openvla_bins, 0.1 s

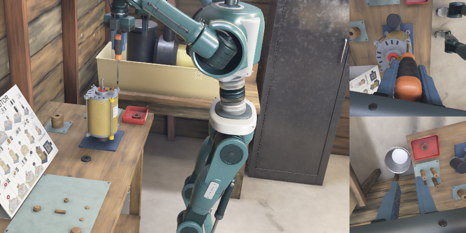R -130 -368 1978, -7 89 44, -11 43 -89, 25. L -216 -268 1746, -8 90 43, 92 23 -32, 29. Base. Camera 921, 7 -90 -43

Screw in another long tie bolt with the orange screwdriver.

128 128 128 128 128 128 57 127 130 129 128 128 128 2 128 128 128
